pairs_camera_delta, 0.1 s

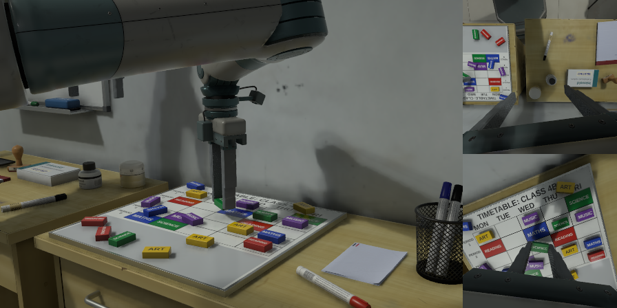R -15 89 1030, 3 98 21, 40 19 -90, 43. L -319 -146 1225, 2 98 21, -88 -8 47, 128. Base. Camera 1107, -3 -98 -22

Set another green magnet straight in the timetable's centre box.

R: position x=-1 y=+4 z=-5 rotation rx=-0.7 ry=-24.4 rz=-5.3 grip=-3 | L: position x=+0 y=+0 z=+0 | base forward=+0 left=+0 turn_left=+0.0
